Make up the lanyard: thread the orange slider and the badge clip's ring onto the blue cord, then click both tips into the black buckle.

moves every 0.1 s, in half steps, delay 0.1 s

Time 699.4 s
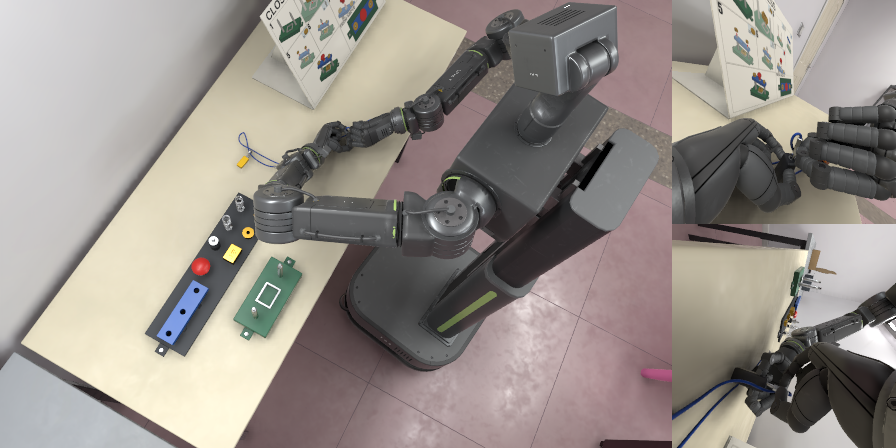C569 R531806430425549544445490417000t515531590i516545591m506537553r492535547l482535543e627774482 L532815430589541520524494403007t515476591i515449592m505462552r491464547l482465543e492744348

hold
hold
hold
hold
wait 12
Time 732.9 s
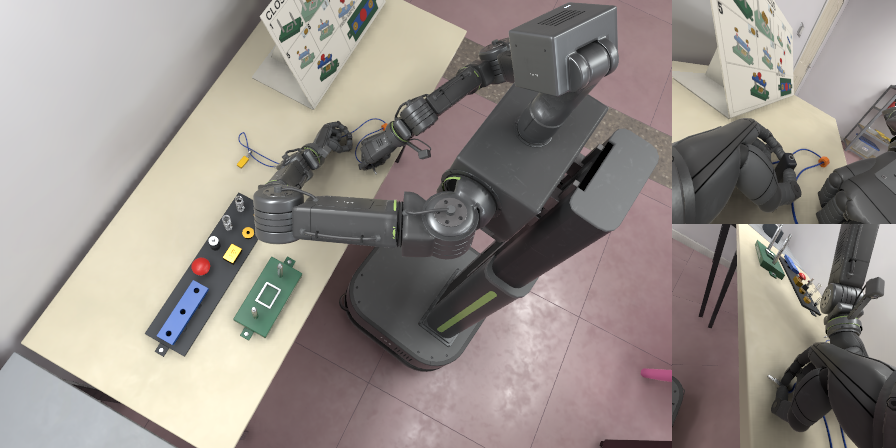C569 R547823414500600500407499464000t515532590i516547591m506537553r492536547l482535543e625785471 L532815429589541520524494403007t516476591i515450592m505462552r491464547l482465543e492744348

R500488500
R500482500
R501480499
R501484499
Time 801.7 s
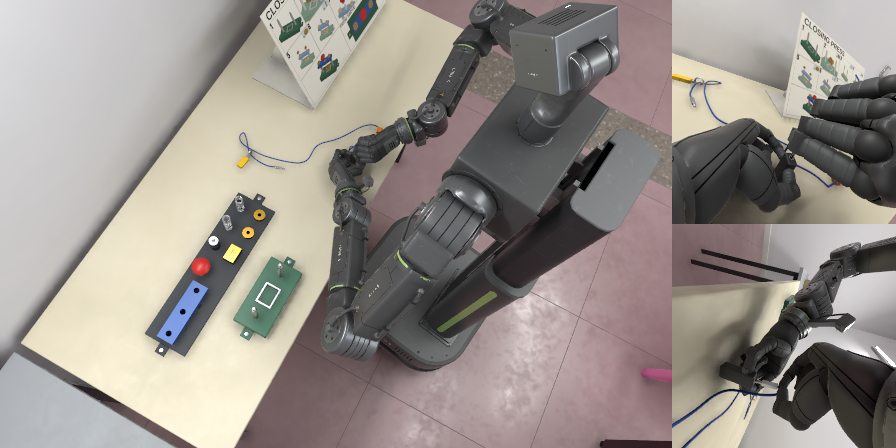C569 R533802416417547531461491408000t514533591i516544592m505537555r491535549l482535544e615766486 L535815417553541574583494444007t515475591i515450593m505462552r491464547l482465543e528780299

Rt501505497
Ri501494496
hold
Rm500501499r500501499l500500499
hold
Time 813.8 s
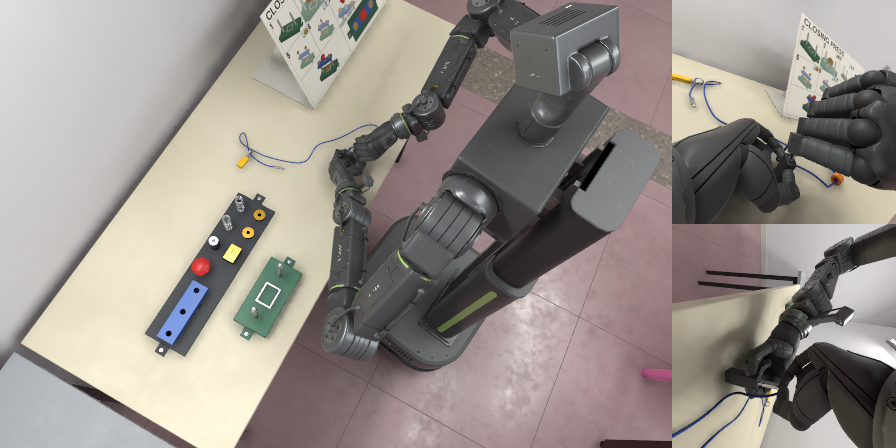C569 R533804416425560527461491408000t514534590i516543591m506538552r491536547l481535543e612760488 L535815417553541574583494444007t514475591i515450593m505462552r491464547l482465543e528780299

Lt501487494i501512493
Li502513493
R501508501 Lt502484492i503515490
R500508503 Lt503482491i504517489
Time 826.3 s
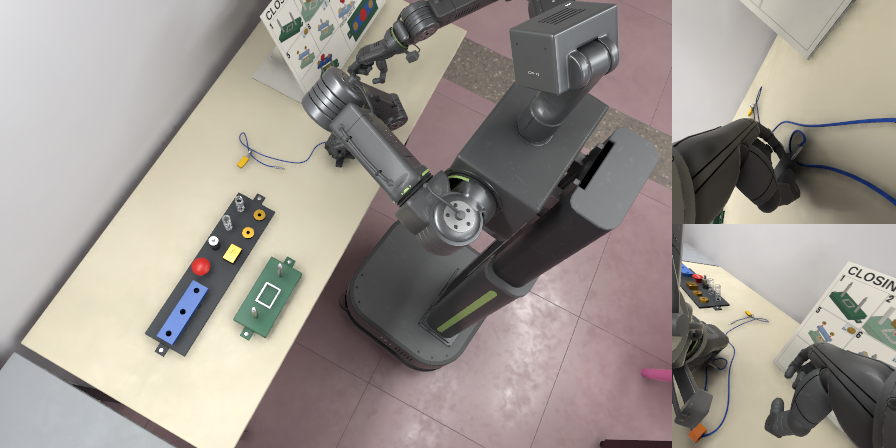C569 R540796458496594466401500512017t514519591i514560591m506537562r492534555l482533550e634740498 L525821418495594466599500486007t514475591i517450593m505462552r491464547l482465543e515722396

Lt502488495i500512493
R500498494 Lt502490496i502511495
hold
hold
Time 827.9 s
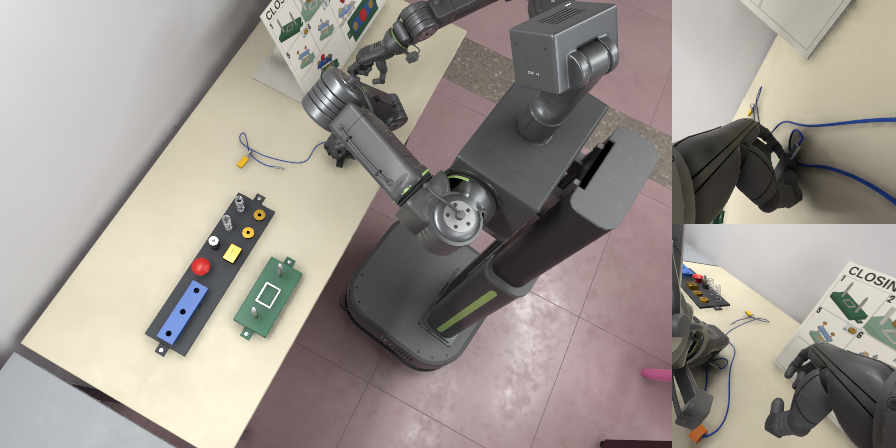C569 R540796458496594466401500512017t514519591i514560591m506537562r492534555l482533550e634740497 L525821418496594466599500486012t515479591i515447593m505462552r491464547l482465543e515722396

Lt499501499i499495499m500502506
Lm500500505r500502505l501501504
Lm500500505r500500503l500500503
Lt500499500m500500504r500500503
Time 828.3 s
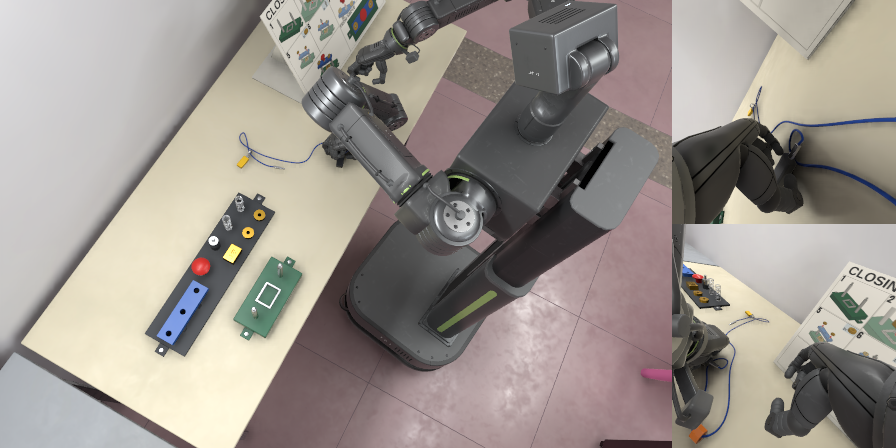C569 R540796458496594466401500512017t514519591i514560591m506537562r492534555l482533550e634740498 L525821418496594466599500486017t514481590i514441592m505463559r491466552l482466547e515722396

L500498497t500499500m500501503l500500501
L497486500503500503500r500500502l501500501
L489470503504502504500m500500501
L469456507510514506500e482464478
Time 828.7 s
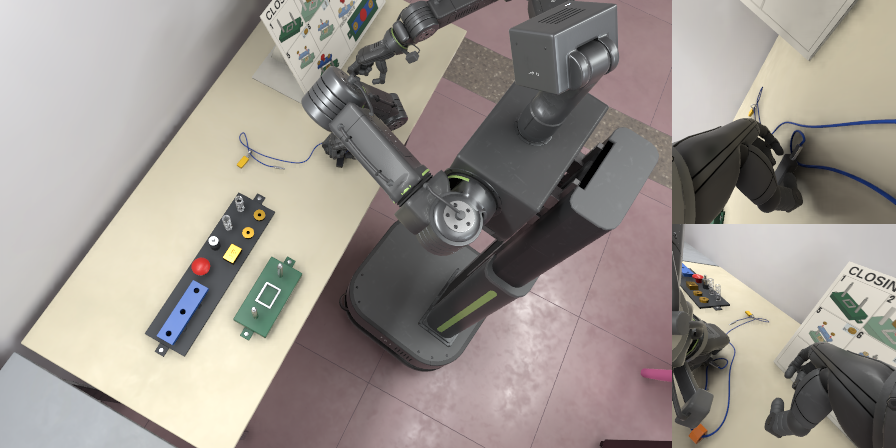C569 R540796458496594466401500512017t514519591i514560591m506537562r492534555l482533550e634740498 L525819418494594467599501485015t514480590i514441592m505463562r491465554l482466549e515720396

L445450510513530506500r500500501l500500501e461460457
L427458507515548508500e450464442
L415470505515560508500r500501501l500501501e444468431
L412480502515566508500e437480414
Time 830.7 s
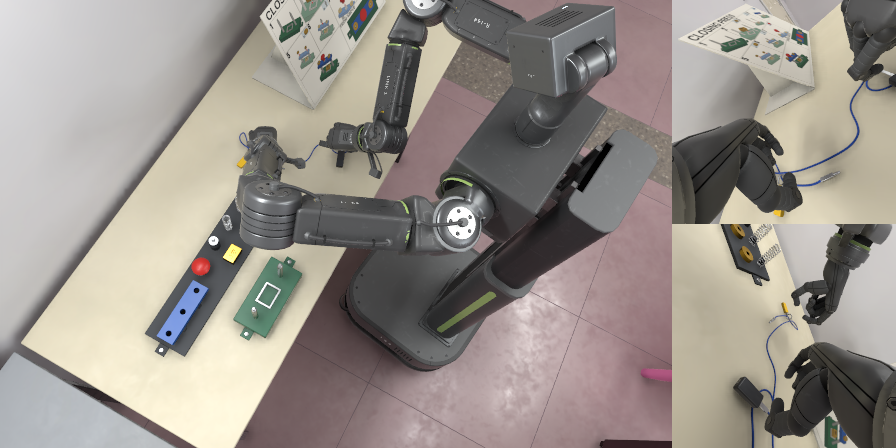C569 R525809419505594534401500515017t514519591i514560591m506537562r492534555l482533550e565728464 L481807413494600503506503400015t514480590i514441592m505463562r491466555l482467550e490712337

hold
hold
R500504497 L500504494499504499500e500502503
R501508499 L497506495499510499500e499508501
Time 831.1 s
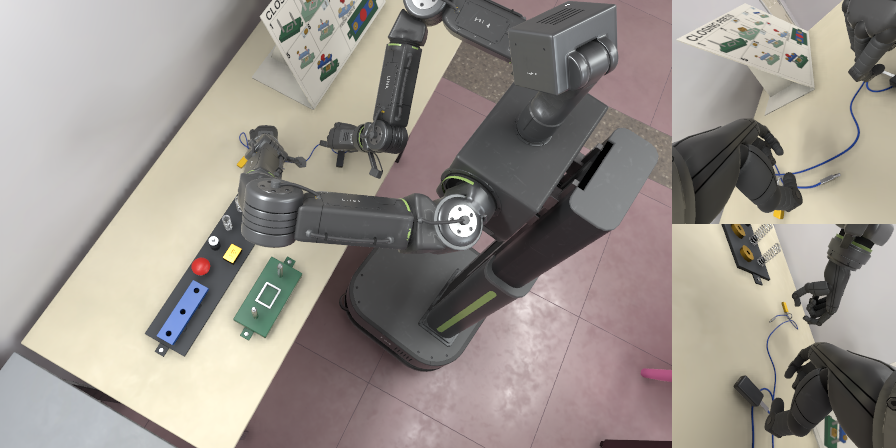C569 R525809419505594534401500515017t514519591i514560591m506537562r492534555l482533550e564728463 L481807413494600502505502400015t514480590i514441592m505463562r491466555l482467550e490712336

R503510500 L493508496499514499500
R503510500499498501500 L494508498498516496500e495540482
R504510498 L493510496498518496500
R503510497 L494510492498520493500
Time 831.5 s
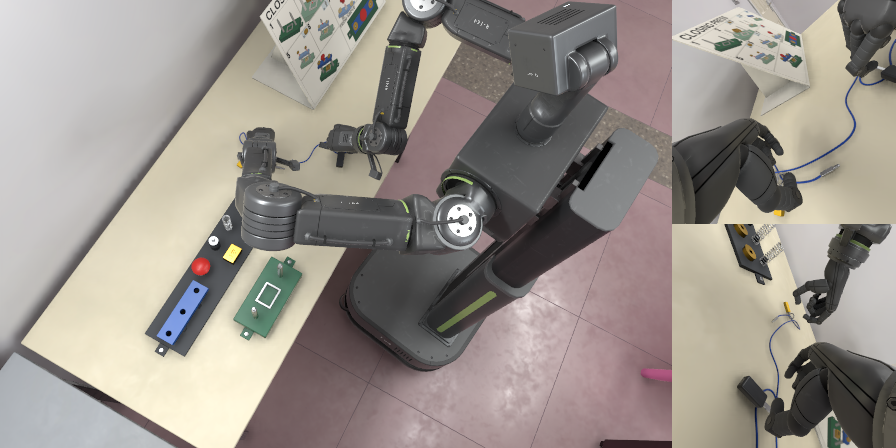C569 R525811419505594534401500514017t514519591i514560591m506537562r492534555l482533550e564729463 L480809413495600501498501400015t514480590i514441592m505463562r491466555l482467550e490714336

L492510491500520494500
R501504499 L494508492500516494500
L497506495500512497500
hold
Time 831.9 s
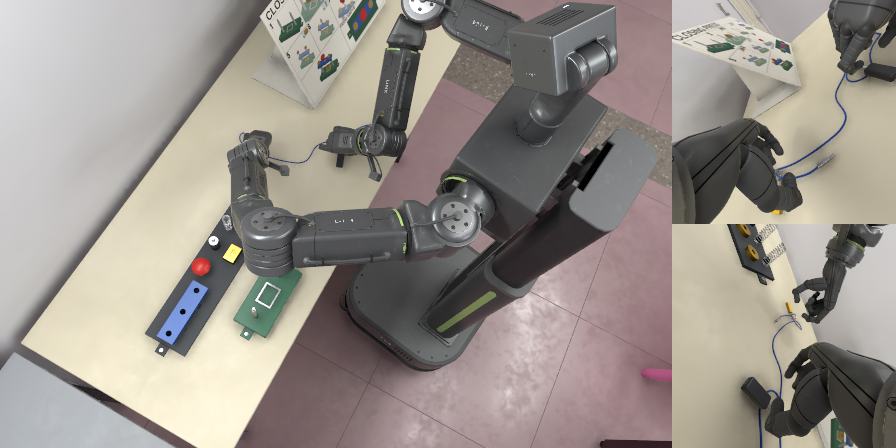C569 R525812419505594533401500514017t514519591i514560591m506537562r492534555l482533550e564730463 L478811411499600501487501401015t514480590i514441592m505463562r491466555l482467550e489727328

hold
hold
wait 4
R504498504 L503498503
hold
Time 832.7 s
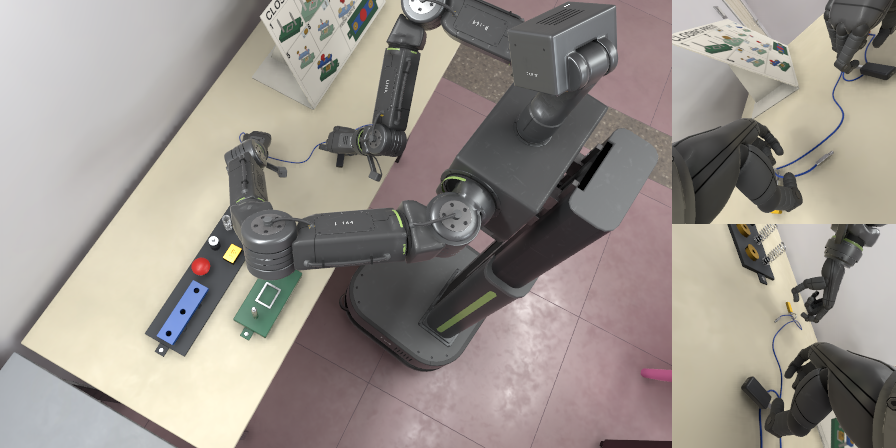C569 R525812419505594533401500514017t514519591i514560591m506537562r492534555l482533550e564730463 L478811411499600501486501401015t514480590i514441592m505463562r491466555l482467550e489728328

hold
hold
hold
R505512491497496500500 L510506498t501496500i501505500
R507524483493492499500 L515516498499500499500t501495500
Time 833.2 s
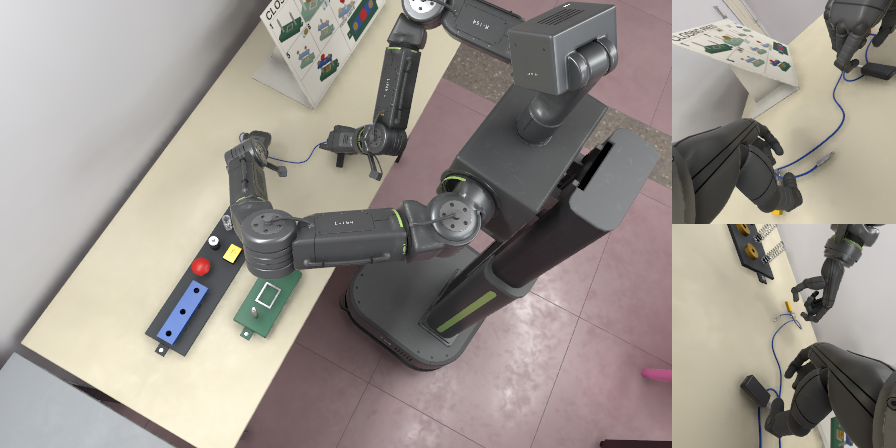C569 R525812419505594533401500514017t514519591i514560591m506537562r492534555l482533550e565730463 L478811411499600501486501401015t514480590i514441592m505463562r491466555l482467550e489728328

R507538480492492500500 L524528497i501505500
R505544483493492502500 L527538497
R505544488e498532490 L521540497t500499500
R504536496e497522489 L514538499t499502499i500502499
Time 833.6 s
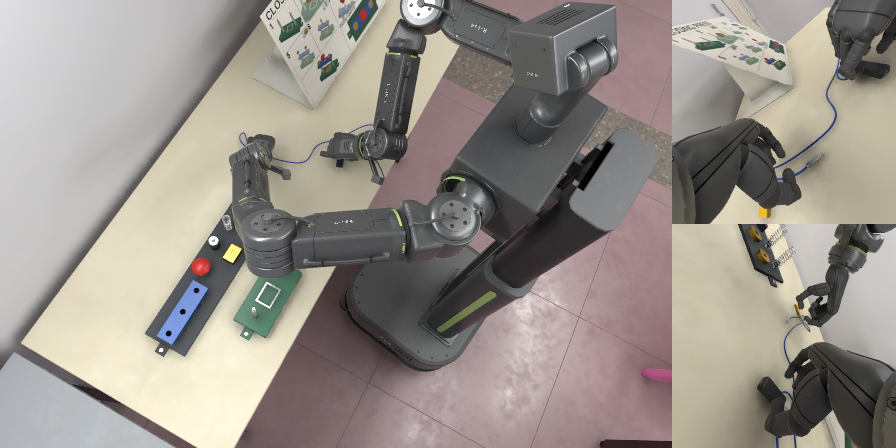C569 R526819416503595530400500509017t514519591i514560591m506537562r492534555l482533550e564736462 L481817411500600500486500401007t515475590i515446592m505463562r491466555l482467550e489730330

L507530498t500496498i501507497m500500498r500500499l501500499
R503508500 L504522498t500501500i500501500m500501500r501500500l501500500
L503512500t500496499i500504499m500500499r500500499l500500499
R503502500499500499500 L504504501t500501501i499496501m500500501r500500501l500500501
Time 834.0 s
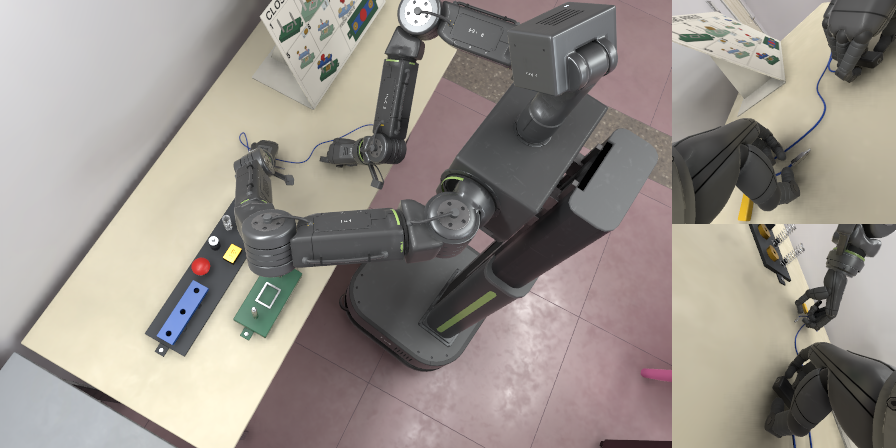C569 R526822416502596529400500509017t514519591i514560591m506537562r492534555l482533550e564737461 L482822410500600500486500401005t515474590i515450591m505464562r492466555l482467550e489733331

Ri499499501 Lt500500501
hold
R503500500t500501500 Li500499501
hold
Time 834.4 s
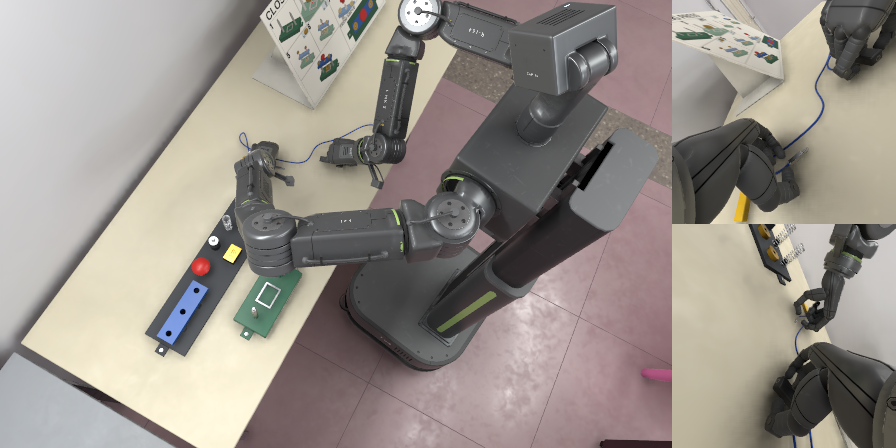C569 R526822415503596529400500509016t514519591i514560592m506537562r492534555l482533550e564737461 L482822410500600500486500401006t515474591i515447592m505464562r492466556l482467550e489733331

hold
L503500500
hold
hold
L503500500
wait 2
Lt500495500i500505500
hold
Li501505500
Ri500501500 Lt500497500i501505500
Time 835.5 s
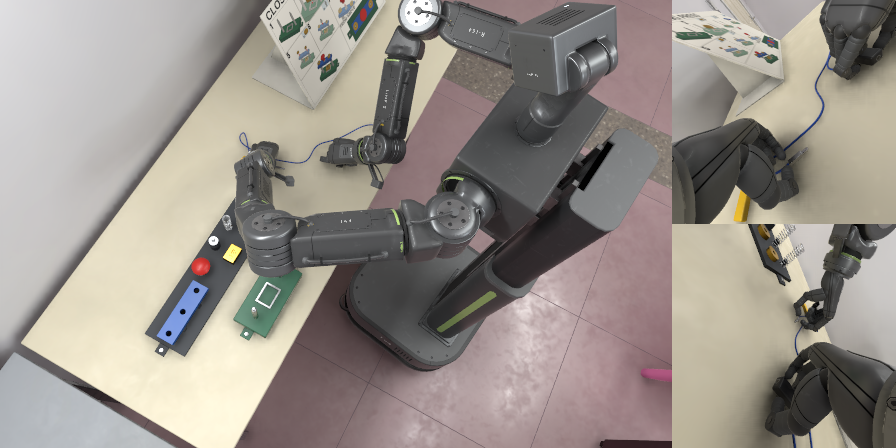C569 R526822415503596529400500509016t514519591i514560592m506537562r492534555l482533550e564737461 L482822410500600500486500401001t515471591i515450592m505464562r492466556l482467550e489733331

Li501505500
Lt500497500i500505500
Rt500499500 Lt500497500i500504500
Ri500500501 Lt500496500i500504499
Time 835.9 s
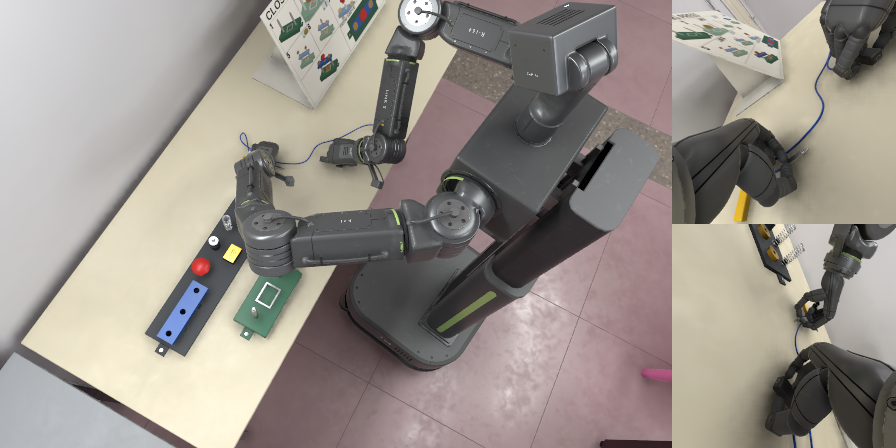C569 R526822415503596529400500509016t514520591i514560591m506537562r492534555l482533550e564737461 L482823410500600500486500401000t515468591i516455592m505464562r492466556l482467550e489733331

Lt500498500i500501500
Lt501497498i501503498r500500499l500500499
Lt501495496i501506496m500500498r500500497l500500498
Lt501494496i501507496m500500497l501500498
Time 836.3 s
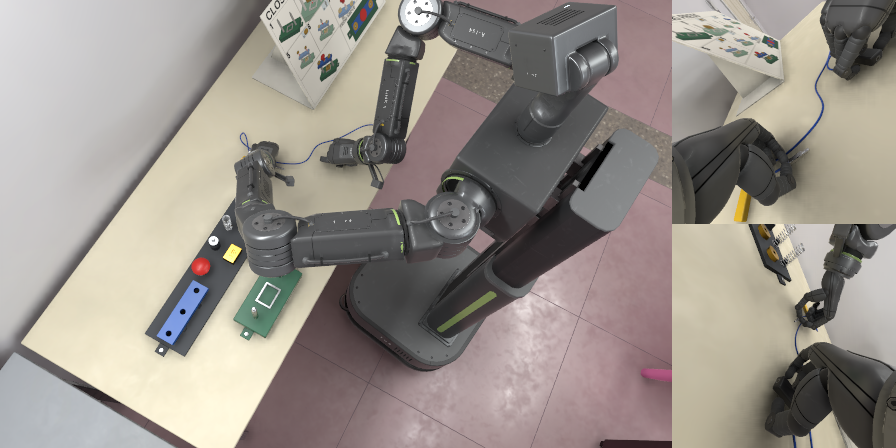C569 R526822415503596529400500509017t514519591i514560591m506537562r492534555l482533550e564737461 L482822410500600500486500401000t515467591i516456592m505464562r492466555l482467550e489734331

Lt500495497i501505497l501499498
Ri500500501 Lt500497498i500504498m500500497r500500498l501499498
Lt500497499i500503499r500500498l500500498
Lm500500498r500500498l500500498
Lr500499498
Li501504498
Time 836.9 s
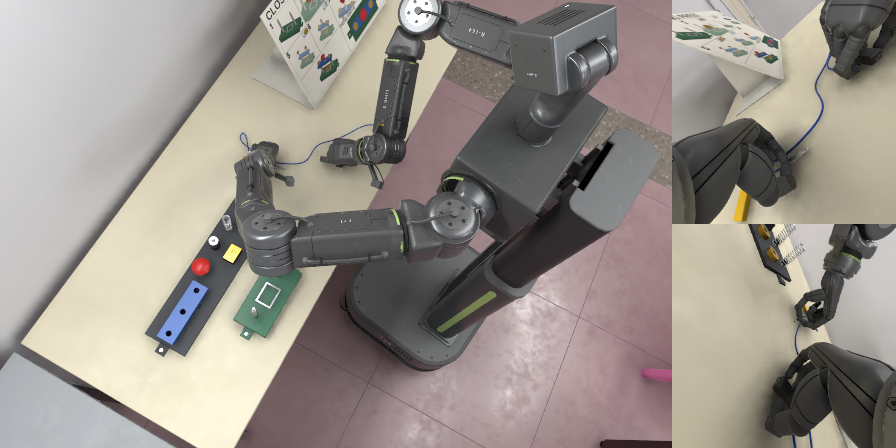C569 R526822415503596529400500509017t514519591i514560592m506537562r492534555l482533550e564737461 L482822410500600500486500401000t515467591i516456592m505463557r492466551l482467546e489733331

Rt500503500i500497500 Lt501495498m500500499
Rt501505500i501495500 Lt501495497i501505497m500499498r500499499l500499499
Lt501494497m500500498r500499498
Ri500495500 Li501506497m500500498l500499498
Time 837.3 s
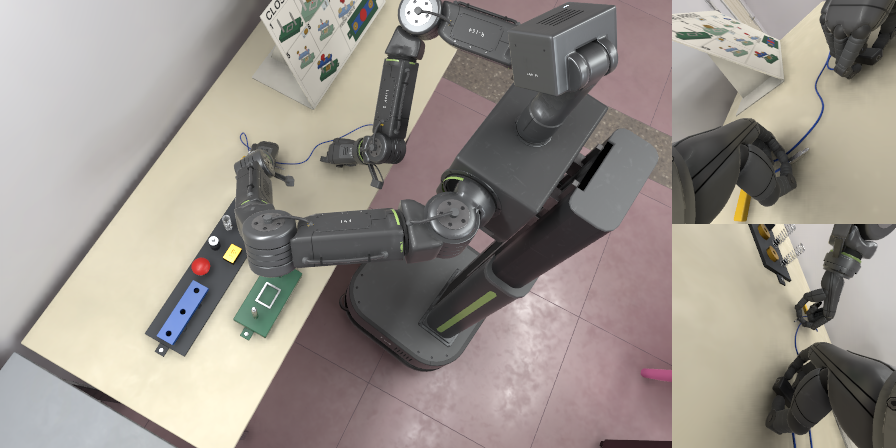C569 R526822415503596529400500509012t514522591i514557591m506537562r492534555l482533550e564737461 L482823410500600500486500401000t515467591i516456592m505463556r492465550l482466545e489733331

Rt500502500i500495500 Lm500500498r500499498
Li501505497
Rt500502500i501495501 Li501506497
Rt500501499i501497499 Lm500499499
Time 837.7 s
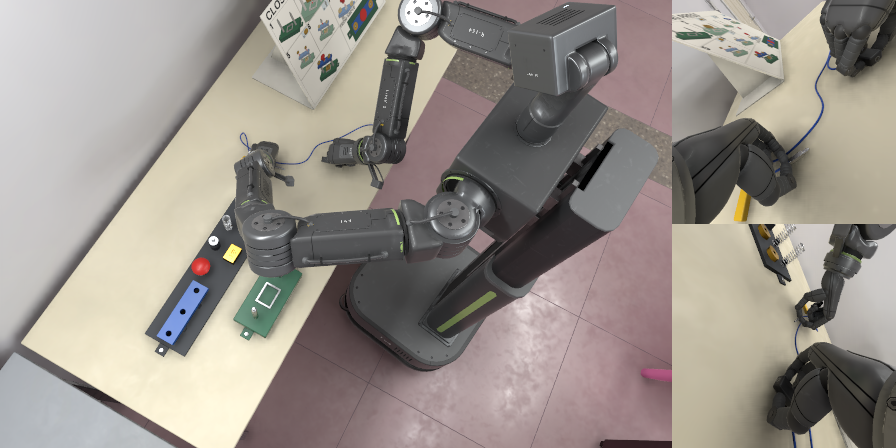C569 R526822415503596529400500509008t515524591i515553592m506537562r492534555l482533550e564737461 L482822410500600500486500401000t515467591i516456592m505463554r492464548l482465543e489733331

Rt501508496i502491496m500500498r500500498l500500498 Ll500500499
Rt502515492i503486491m500500497l501500498
Ri502487492r500500497
R503500500t501513494i502489494m500500497l501501498
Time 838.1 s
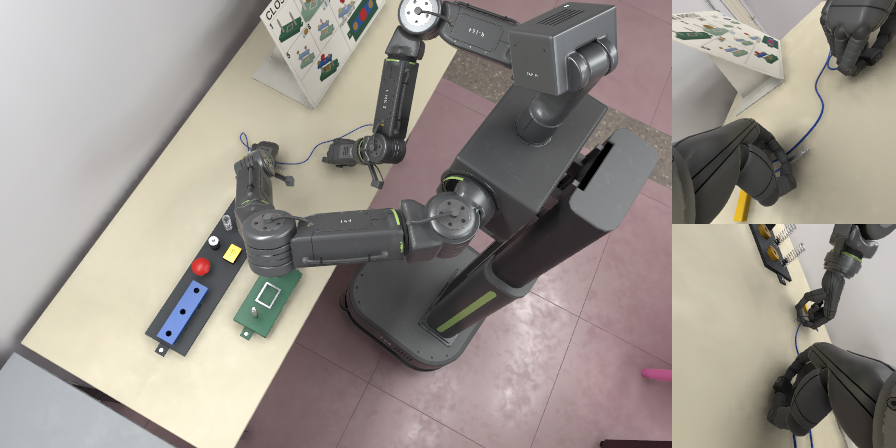C569 R526822415503596529400501509007t515525590i516551591m506537560r492534553l482533548e564737461 L482822410500600500486500401000t515467591i516457592m505462553r492464547l482465543e489733331

Rt501510495i501491495r500500498
Rt501511494i499489494m500500497r500500498l500500498
Rt501507497i501493497r500500498l500500498
Rm500500497r500500498
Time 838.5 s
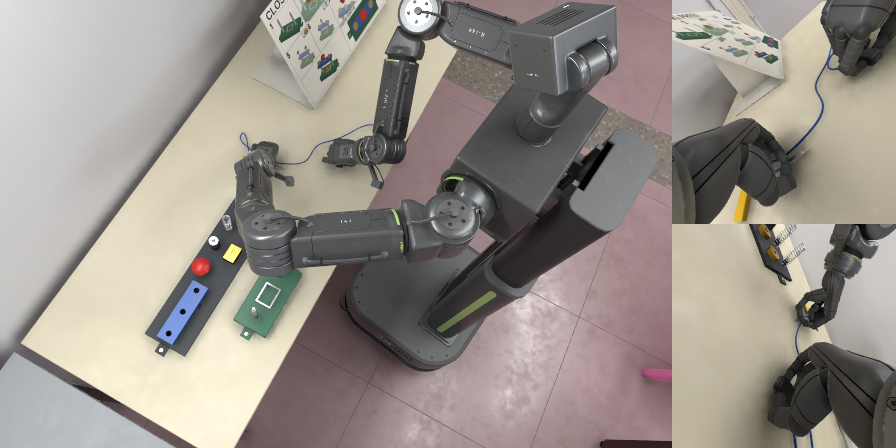C569 R526822415503596529400501509007t515525590i515552591m506537557r492534551l482533546e564737461 L482822410500600500486500401000t515467591i516457592m505462553r492464547l482465543e489733331

Rt500506497i501494497r500500498l500500498
Rt501508496i502492496m500500498r500500498l500501498
Rt500506497i501494497m500501498r500501498
hold
Rt501508496i501492496l500501499
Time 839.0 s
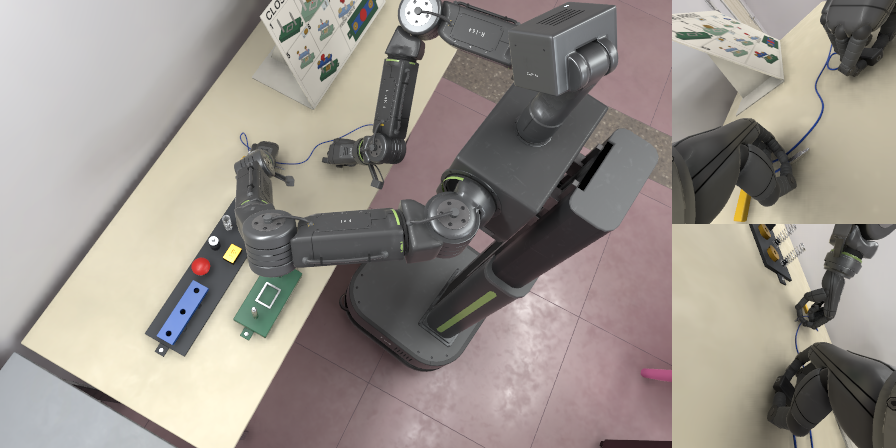C569 R526822415503596529400501509007t515525590i515552591m506538553r492534548l482534543e564737461 L482822410500600500486500401000t515467591i516457592m505462553r492464547l482465543e489733331

R501492501499500501500t501506497i501494497r500501499
R501478501492502503500
R502462504482504508500t500506497
R499452510468508512500r499501499
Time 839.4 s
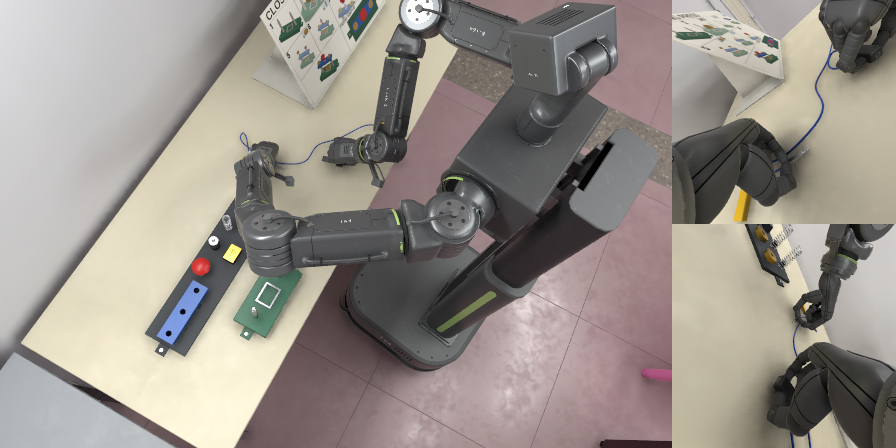C569 R526819415502597525400499510007t515525590i515552591m506538553r492535547l482535543e566736464 L482822410500600500486500401000t515467591i516457592m505462553r492464547l482465543e489733331

R499452513456512517500
R498460517447514517500t500507497i501493497e581526586
R497466519446514519500t501509496i502491496 L503492500
R497470521445514520500t501511495i502490495 L503478500
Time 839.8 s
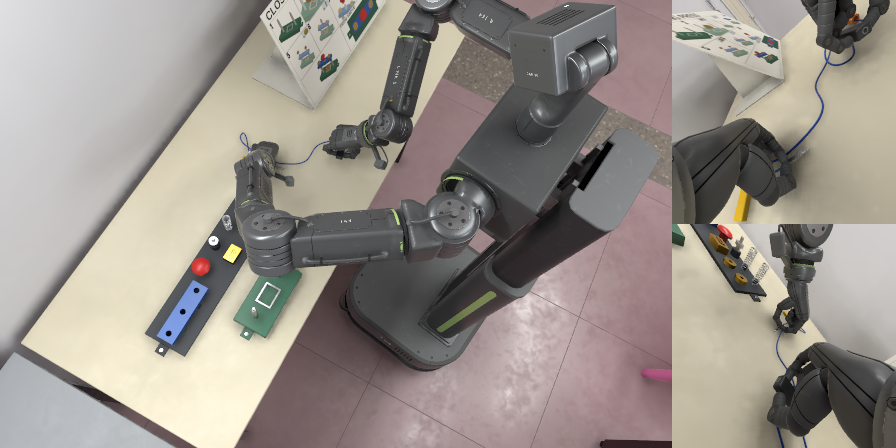C569 R525813417495600501402495517007t515525590i515552591m506538553r491536547l482535542e573736474 L482822410500600500486500401000t515467591i516457592m505462553r492464547l482465543e489733331

R497472519445514520500t501513494i502488494 L507460501502504504500i501505497
R497474519445514520500t501514493i502487492 L516444503503510511500t500496498i500503498m500501501l500500501
R497476516445514520500t501516491i503485491e584540540 L527440506508518521500t500497498m500501502r500501501l501500502e499464480
R495480514445514520500e580544531 L540442506512526529500i501503498m500501503r500501502e503474473
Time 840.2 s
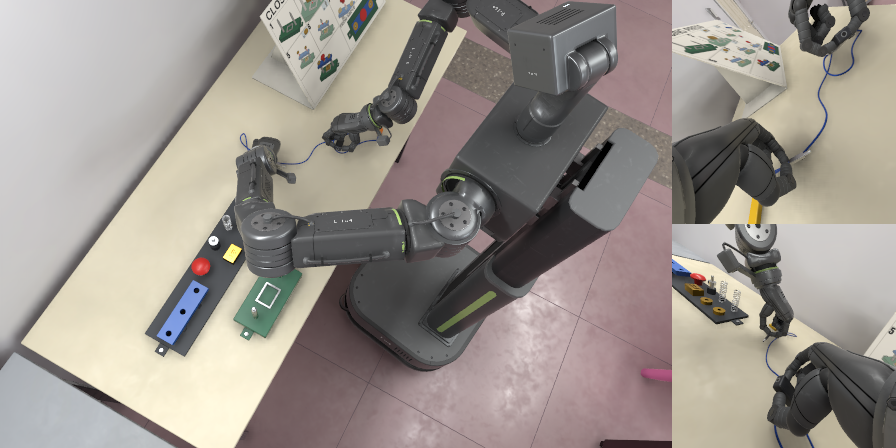C569 R523808419482594470404491528007t515525590i517551591m506538553r491536547l482535542e589742485 L483816411496600501482501402000t515467591i516456592m506462553r492464548l481465543e489729329

R494486510445514520500t502518491i500483490e576554520 L549448509515532535500l501501502e505492467
R489490506445514520500t503518491e573564509 L551452508518536537500m500500502r500500502e507500466
R489496503445514520500e571576496 L551452508518536540500
R486500501446514522500e567586485 L551454508518536540500l500500501
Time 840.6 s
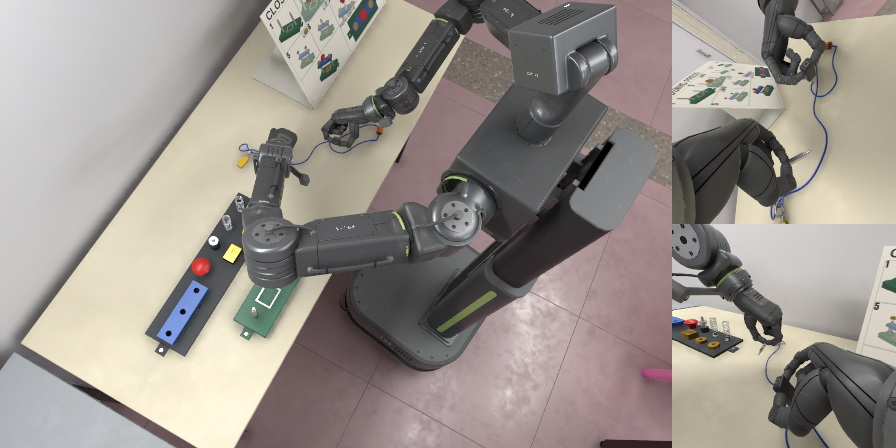C569 R521805419467574441409491540007t514525591i517551592m506538553r491536547l482535542e605754489 L491806413475596514461504408000t515467591i516457592m506463556r492465550l482466545e490727322

R486506498446516522500e565594472 L551456508518536540500
R484510494445516520500e563604457 L551460508521534540500
R484512491446514519500 L553464507522532541500
R484514491449514519500 L554470508527528542500t500496498i500504498
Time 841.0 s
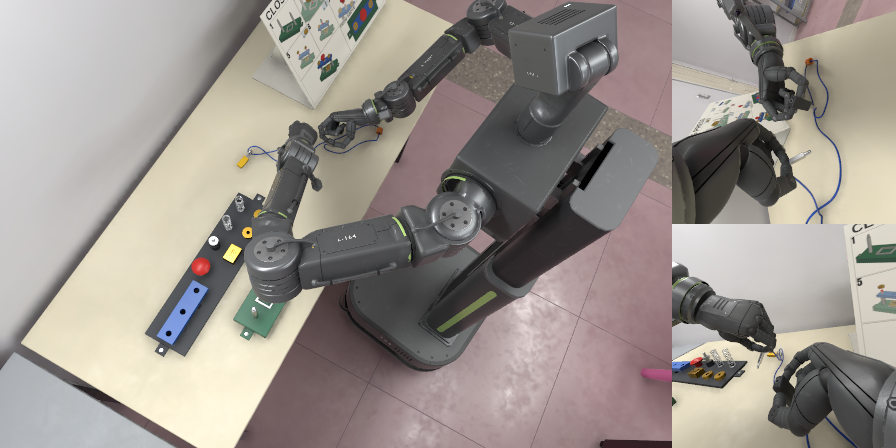C569 R517805418455547424413496549007t514525591i517551592m506538553r491536547l482535542e615770484 L499799415458585531443502418000t515467591i516457592m506463557r492465551l482466546e492730317

R488518492460512515500 L554474508529522542500l500500499
R494522498475508510500 L556480510534518541500t500495497m500500499r500500499
R499520499 L556484510536516540500t501494497i501505497m500500498r499500498l500499498
Rt504517491i502484490 L556486510538514542500i501506497
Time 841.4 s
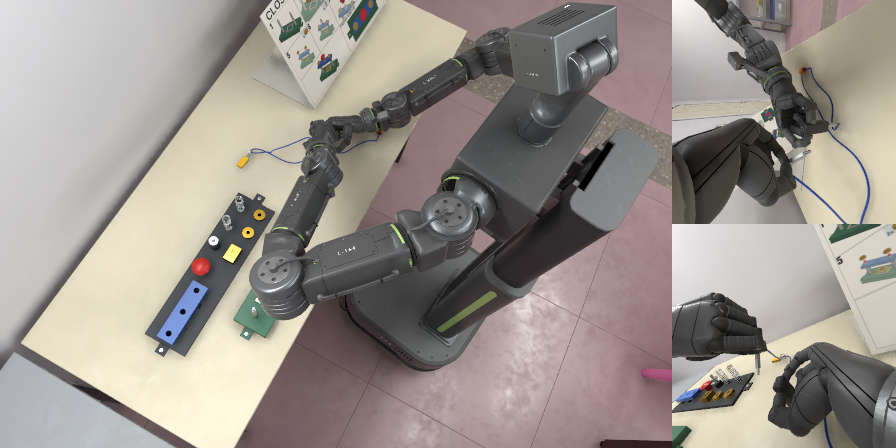C569 R515808417449530420416499554007t514525591i517551592m506538553r491536547l482535542e621781475 L507795417445568548434500425000t515467591i516457592m506463556r492465550l482466545e494738313

Rt503512495i501489494m500500499r500501500 L550490510536512538500m500500498r500499498
R501500499t502509496i500492495 L542496508530510529500m500499498l500500499
Ri501492496 L529500504521508521500
Li501505497r500500499
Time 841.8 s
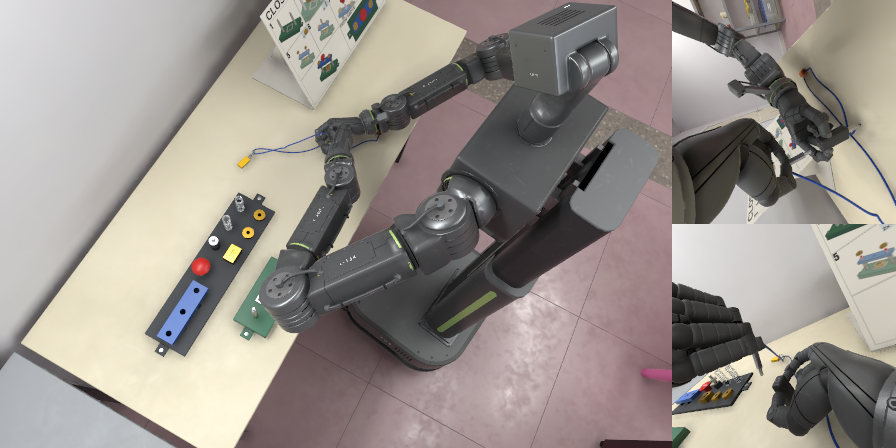C569 R515809417448529420416499554007t516525591i515551592m506538552r491536547l482535543e623783473 L515793419437544565428500430000t515467591i516457592m506462553r492464548l482465543e499752309

L507500501t500496498i501503498
Lm500501502r500501501l501500501
Lm500501503r500501502l501501502
hold
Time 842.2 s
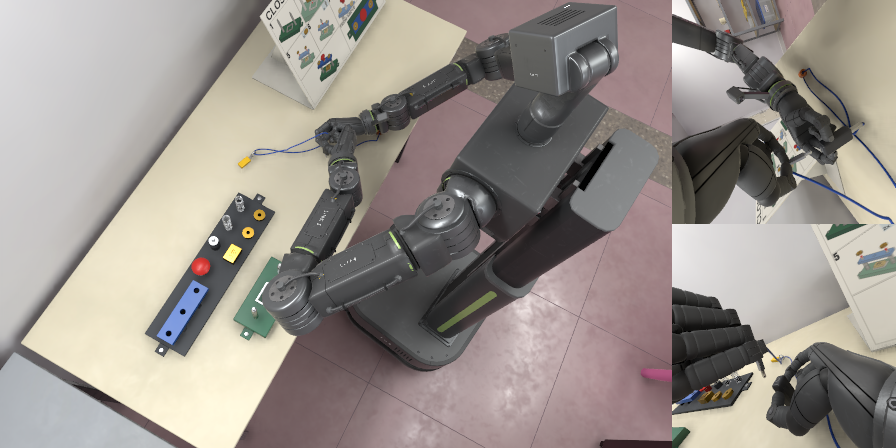C569 R515809417448529420416499554007t516525591i515551592m506538552r491537547l482535543e623783473 L516793419437541566428500431000t515467591i516457592m506463554r492465548l482465544e500753309

Lm500500502r500500502
Ll500500501
hold
hold
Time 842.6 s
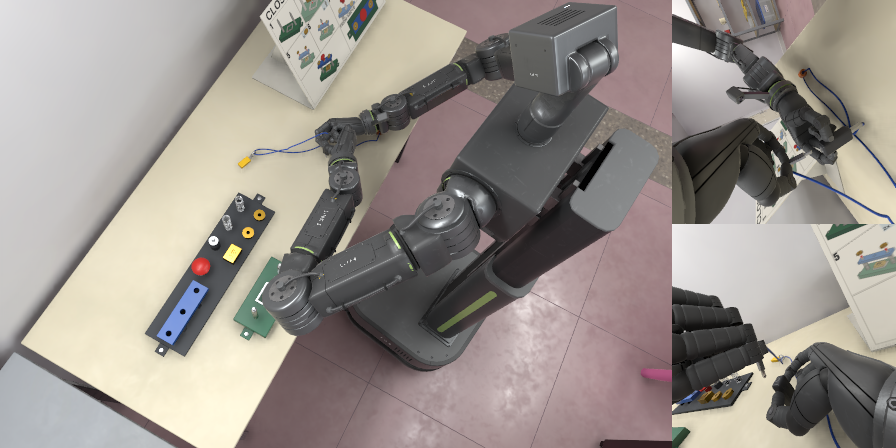C569 R515809417448529420416499554007t516525591i515551592m506538552r491537547l482535543e623783473 L515793419437541566428500431000t515467591i516457592m506463557r492465550l482466546e500753309

hold
hold
R501498499
hold
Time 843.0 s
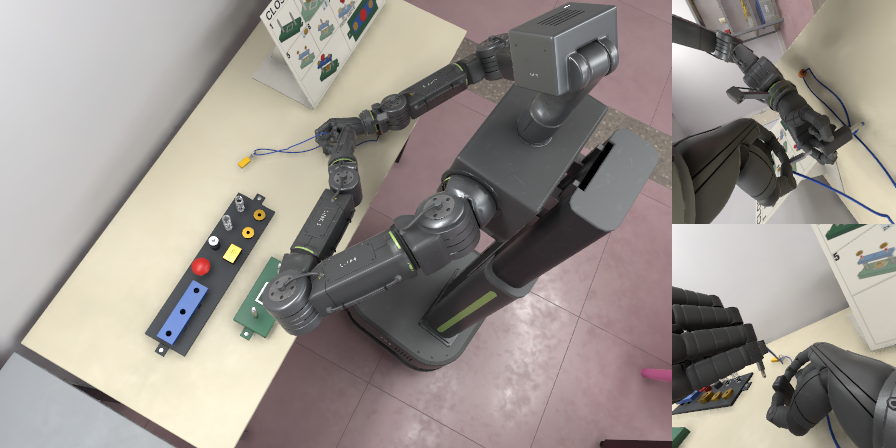C569 R515809417448529420416499554007t516525591i515551592m506538552r491537547l482535543e623783473 L515793419437541566428500431000t515467591i516457592m506463557r492465550l482466546e500753309

hold
hold
hold
hold
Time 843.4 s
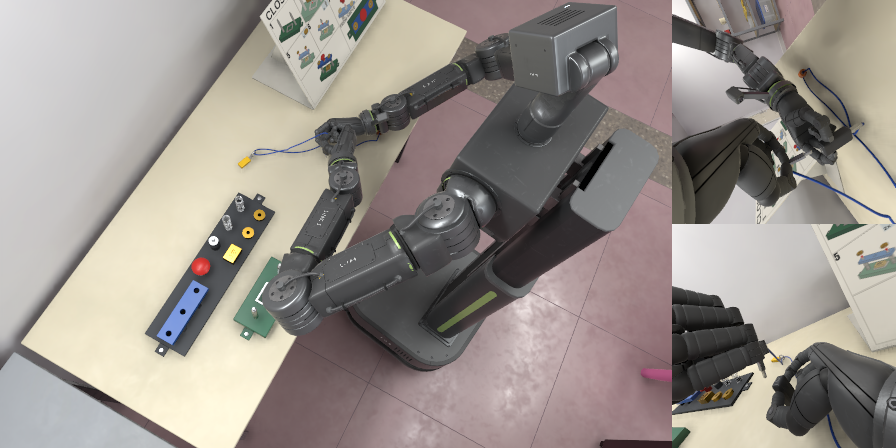C569 R515809417448529420416499554007t516525591i515551592m506538552r491537547l482535543e622783473 L515793419437541566428500431000t515467591i516457592m506463557r492465550l482466546e500753309

hold
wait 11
Rt500509497m500500501
hold
hold
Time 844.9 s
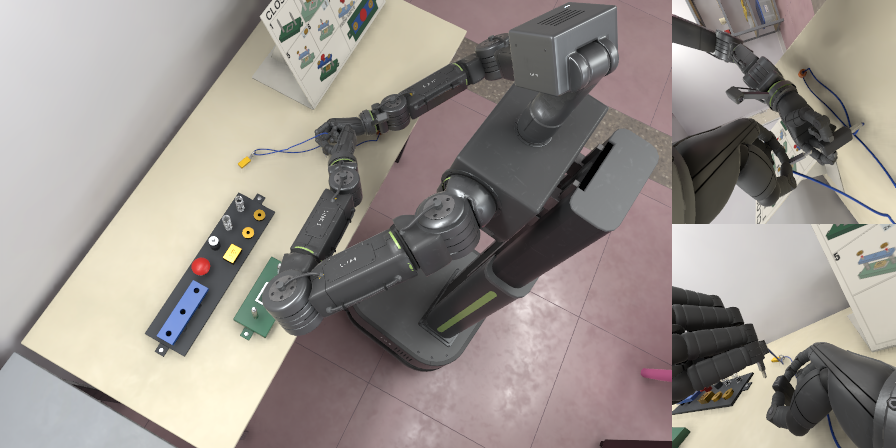C569 R515809417448529420416499554007t516525591i515551592m506538552r491537547l482535543e622783473 L515793419437541566428500431000t515467591i516457592m506463557r492465550l482466546e500753309

hold
hold
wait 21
L501500499504496501500
R500500500 L501500499507494501500
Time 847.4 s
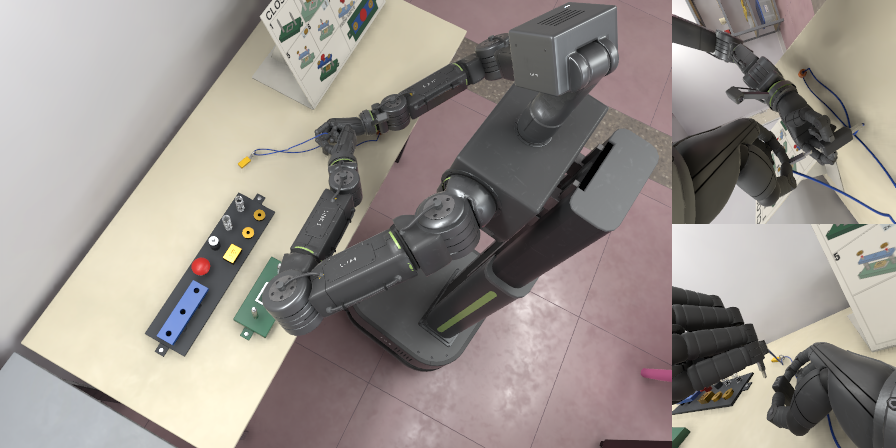C569 R515809417448529420416499554007t516525591i515551592m506538553r491537547l482535543e622783473 L515793419437541566428500431000t515467591i516457592m506463557r492465550l482466546e500753309

L501500499514490502500
L501502499519486503500
R501500499 L500504497523484504500
L500506497526482504500e528544493
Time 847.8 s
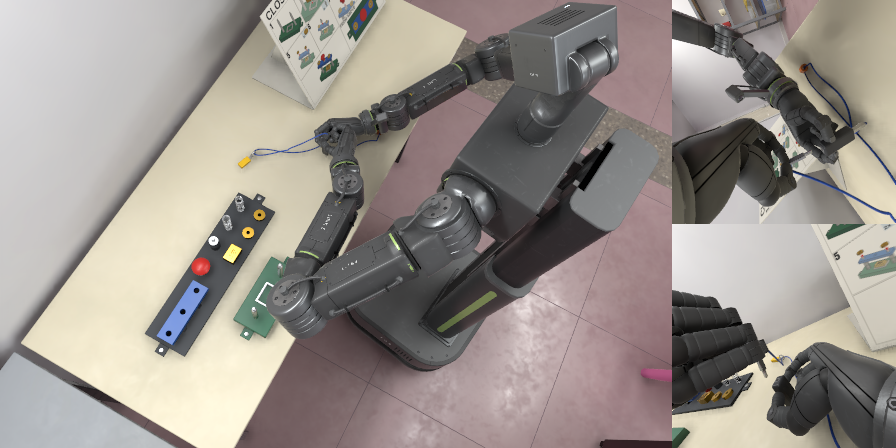C569 R515809417448529420416499554007t516525591i515551592m506538553r491537547l482535543e622783473 L515793419433536565431504428000t515467591i516457592m506463557r492465550l482466546e502757307

L500508497524484503500
R503500500 L501508499521484503500
L501510499519488503500
L501508499513490504500
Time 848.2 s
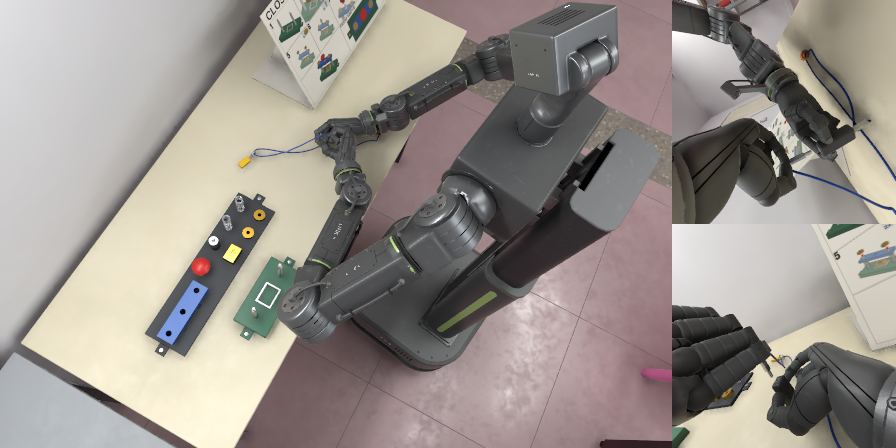C569 R515809417448529420416499554007t516525591i515551592m506538553r491537547l482535543e622784472 L514794419426525562439514422000t515467591i516457592m506463557r492465550l482466546e508766306

L501506499509494502500
hold
hold
hold
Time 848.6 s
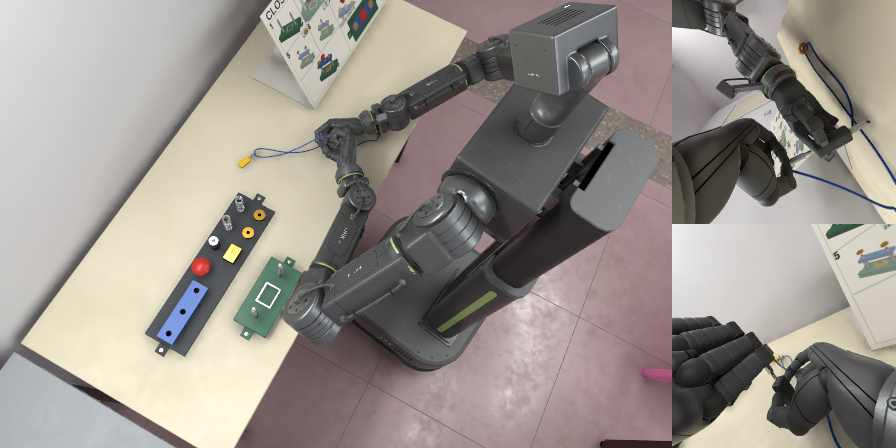C569 R515809417448529420416499554007t516525591i515551592m506538553r491537547l482535543e622784472 L514795419424521561442517421000t515467591i516457592m506463557r492465550l482466546e509768306

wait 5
L500498500
hold
hold
hold
L500500497
hold
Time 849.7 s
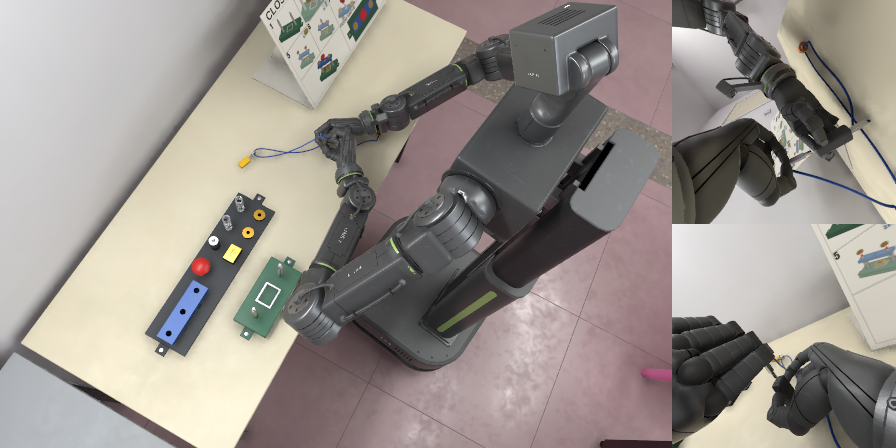C569 R515809417448529420416499554007t516525591i515551592m506538553r491537547l482535543e622784472 L514795419423521561442517421000t515467591i516457592m506463557r492465550l482466546e509768306

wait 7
L501500501
hold
L503502500
L503502500
